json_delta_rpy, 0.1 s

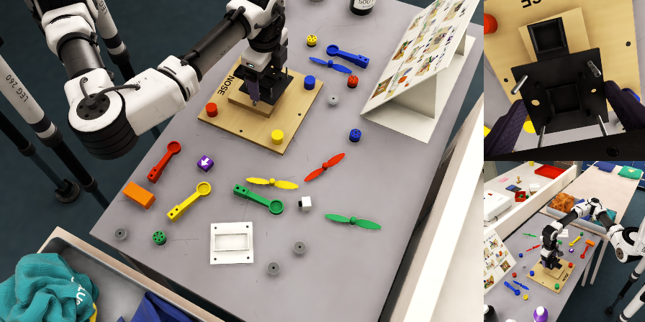R 626 127 100, 1 0 -100, 7 100 0, 90. Base. Camera 939 -442 896, -29 40 -87, 87 48 -7

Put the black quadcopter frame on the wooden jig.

{"arm": {"position": {"x": -3.0, "y": 0.9, "z": -5.6}, "rotation": {"roll": 0.0, "pitch": -0.2, "yaw": 0.6}, "grip": 0.74}}
